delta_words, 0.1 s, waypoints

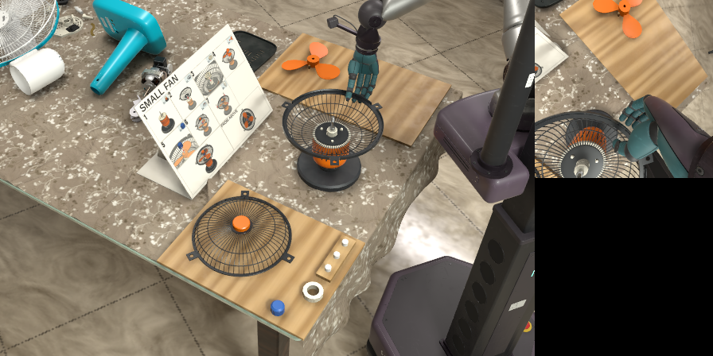R 219 1219 1424, -27 72 -64, 22 70 68, 34, tips 15 22 124, 21 72 125, 4 71 125, -13 71 122, -27 74 110. Base. Camera 1391, 0 74 68, 100 1 0

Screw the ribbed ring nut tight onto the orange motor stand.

R right 7 up 24 away 18 open 1t500500500i500501500m500500500r500501500l500500500 B500500500
